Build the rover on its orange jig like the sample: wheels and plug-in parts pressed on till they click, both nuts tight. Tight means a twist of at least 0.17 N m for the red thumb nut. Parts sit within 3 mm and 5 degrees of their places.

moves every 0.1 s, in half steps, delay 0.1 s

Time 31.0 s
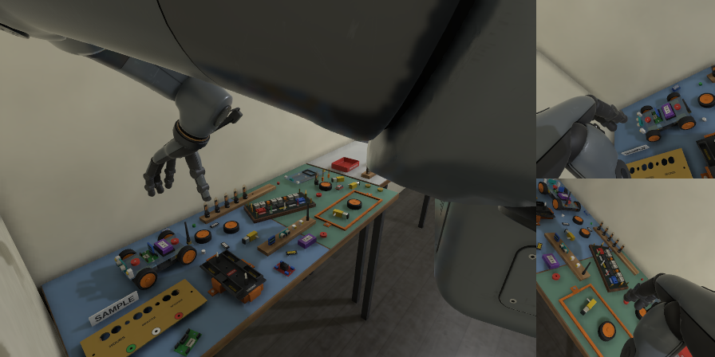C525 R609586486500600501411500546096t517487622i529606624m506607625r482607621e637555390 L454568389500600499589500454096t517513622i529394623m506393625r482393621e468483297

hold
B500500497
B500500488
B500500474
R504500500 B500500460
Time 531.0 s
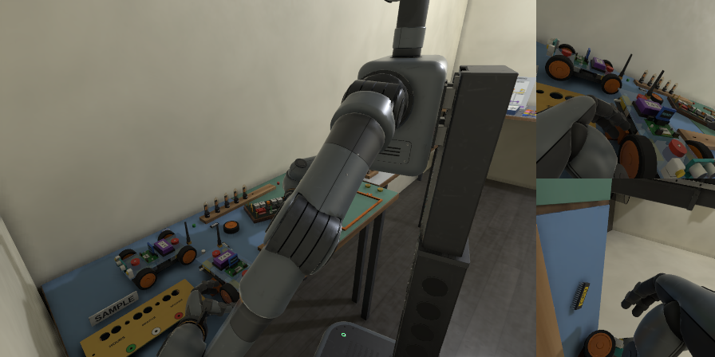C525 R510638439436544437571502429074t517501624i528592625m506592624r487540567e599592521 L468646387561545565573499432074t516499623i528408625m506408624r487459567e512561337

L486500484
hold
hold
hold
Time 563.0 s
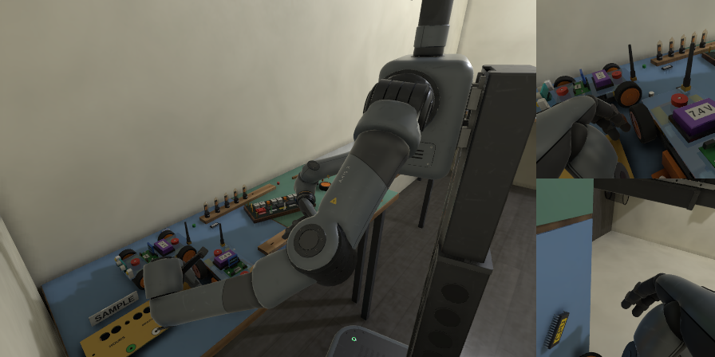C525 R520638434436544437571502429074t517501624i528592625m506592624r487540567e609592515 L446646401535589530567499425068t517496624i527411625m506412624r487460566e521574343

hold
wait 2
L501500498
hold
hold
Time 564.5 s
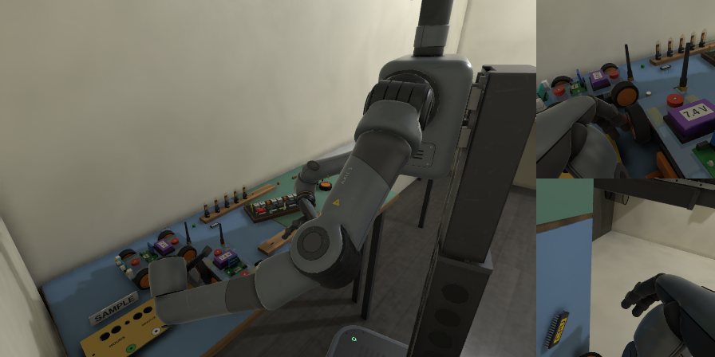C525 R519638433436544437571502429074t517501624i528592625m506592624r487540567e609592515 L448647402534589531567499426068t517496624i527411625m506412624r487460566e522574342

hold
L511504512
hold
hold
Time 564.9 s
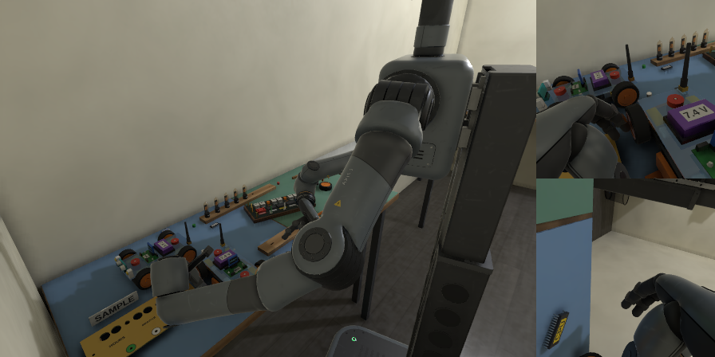C525 R519638433436544437571502429074t517501624i528592625m506592624r487540567e609592515 L448647403534589531568500427068t517496624i527411625m506412624r487460566e523574342

hold
L514506511
L515506514i500499500
Li500499499
L516506517
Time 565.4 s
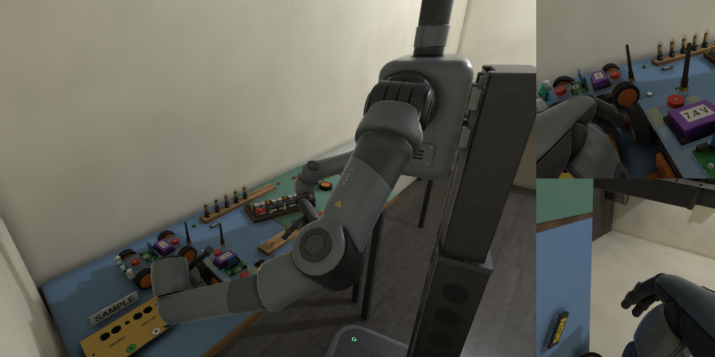C525 R519638433436544437571502429074t517501624i528592625m506592624r487540567e609592515 L448647403533589531569500427068t517496624i527412625m506412624r487460566e523574342

L517508515
hold
Li500499501
L516502512
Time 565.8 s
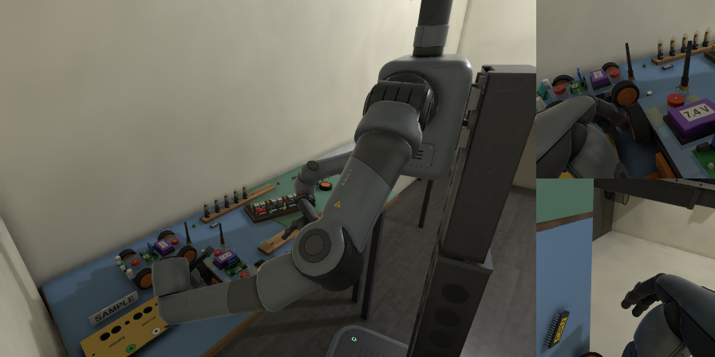C525 R519638433436544437571502429074t517501624i528592625m506592624r487540567e609592515 L448648403533589531569500428068t517496624i527411624m506412624r487460566e523574342

hold
hold
hold
L516500512
hold
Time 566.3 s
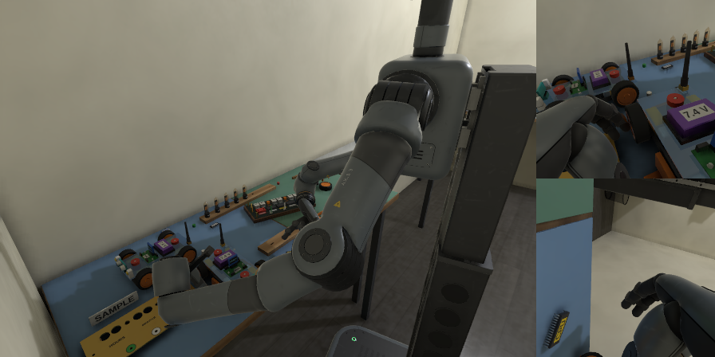C525 R519638433436544437571502429074t517501624i528592625m506592624r487540567e609592515 L448648403533589531569500427068t517496624i527411625m506412624r487460566e523574342

L515498514
L517496515
hold
hold
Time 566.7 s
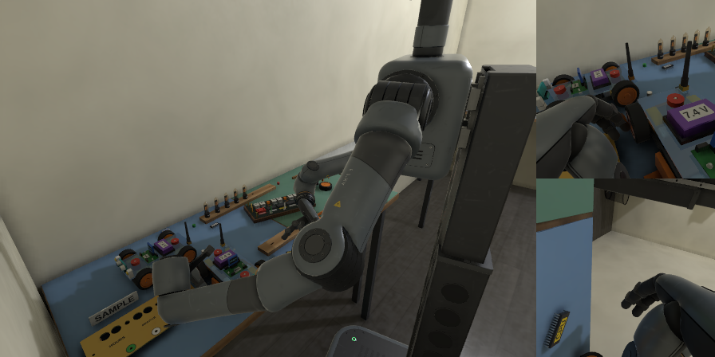C525 R519638433436544437571502429074t517501624i528592625m506592624r487540567e609592515 L449647403533589531569499428069t517496624i527410625m506412624r487460566e523574341

L516500517i500501501
hold
L517500515
hold
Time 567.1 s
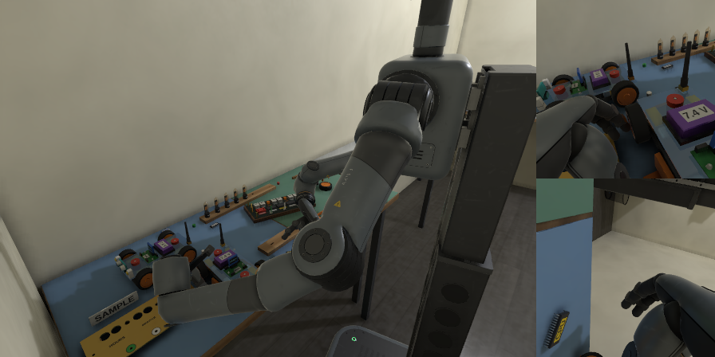C525 R519638433436544437571502429074t517501624i528592625m506592624r487540567e609592515 L449647403533589531569499428068t517496624i527411625m506412624r487460566e523574341

Li500501500
hold
Li500501499
L511500509
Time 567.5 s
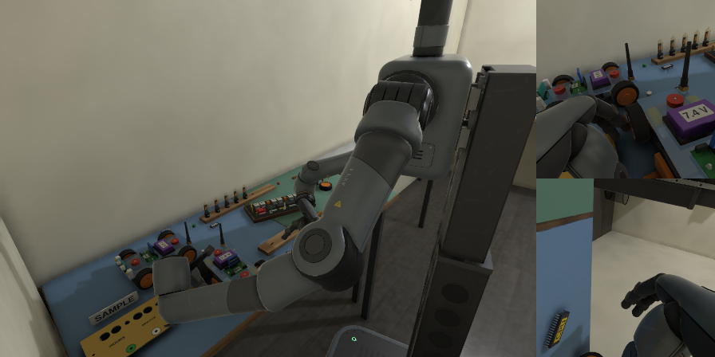C525 R519638433436544437571502429074t517501624i528592625m506592624r487540567e609592515 L449647403533589531569499428068t517496624i527411625m506412624r487460566e523574341

L507498504
L502498501
L495496497
L491494492
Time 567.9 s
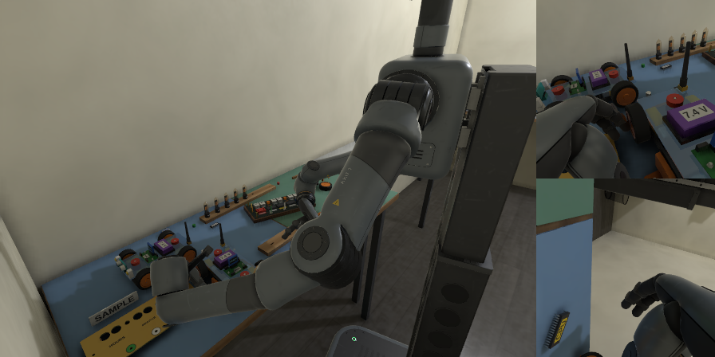C525 R519638434436544437570502429074t517501624i528592625m506592624r487540567e609592515 L448647403534589530568499426068t517496624i527411624m506412624r487460566e522574342

L489496488
L492498490
hold
Li500499500
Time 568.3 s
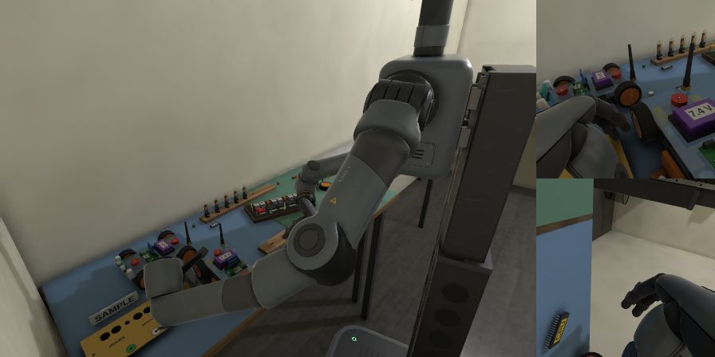C525 R520638434436544437570502429074t517501624i528592625m506592624r487540567e609592515 L446646401535589530567499425068t517496624i527412624m506412624r487460566e521573343

hold
hold
L504500505
L508498510
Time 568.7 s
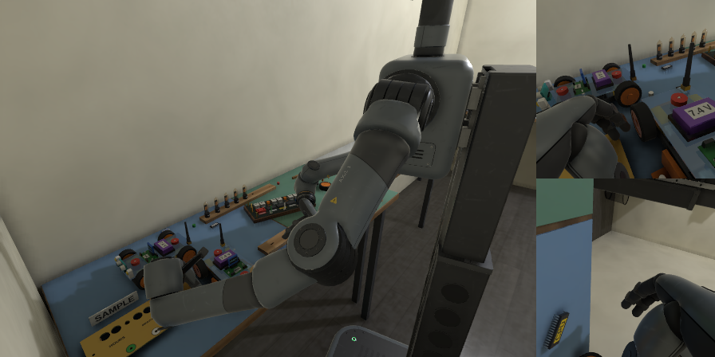C525 R520638434436544437570502429074t517501624i528592625m506592624r487540567e609592515 L447646401535589530567499425068t517496624i527411624m506412624r487460566e521573343

L510500511
L511500509
L511502509
L511504509
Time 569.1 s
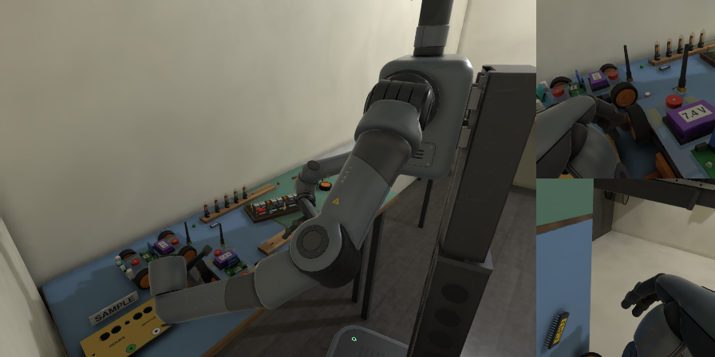C525 R520638434436544437571502429074t517501624i528592625m506592624r487540567e609592515 L448646403535589530567499426068t517496624i527411624m506412624r487460566e522573342

L513506513
L517506515i500500501
L518508516
L516508517
